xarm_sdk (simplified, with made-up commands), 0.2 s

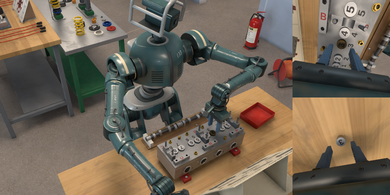R 613 -336 69, 0 1 -100, 100 0 0, 50. L 391 90 156, 0 0 -100, -100 0 0, 44. Base. Camera 1087 -665 1162, -67 38 -64, 50 86 -2
right.set_servo_cartesian([612.5, -335.7, 69.4, 179.8, -0.4, 89.9])
right.set_gripper_position(383)
left.set_servo_cartesian([390.8, 90.1, 156.1, -179.9, 0.3, -90.1])
left.set_gripper_position(337)
base.move(0.0, 0.0, 0.0)

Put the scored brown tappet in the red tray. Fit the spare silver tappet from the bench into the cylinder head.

right.set_servo_cartesian([612.5, -335.7, 50.4, 179.8, -0.4, 89.9])
left.set_servo_cartesian([390.8, 90.1, 138.1, -180.0, 0.3, -90.1])
base.move(-0.1, 0.0, 0.0)
